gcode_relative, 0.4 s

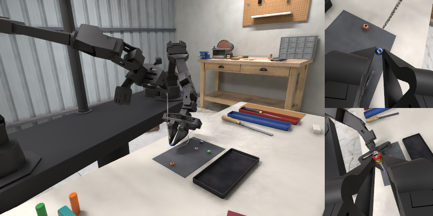R 418 -94 241, 19 73 -66, 97 -26 0, 13. L 418 -56 41, 3 -73 -69, -100 -3 -1, 13. Camera 777 -601 389, -56 77 -31, 81 58 -4

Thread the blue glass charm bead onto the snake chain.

T1 G91 G1 X0.0 Y0.0 Z0.0 A0.0 B0.0 C0.0 S2.9
T2 G91 G1 X6.0 Y-9.6 Z1.5 A2.1 B-8.8 C-8.8 S2.7
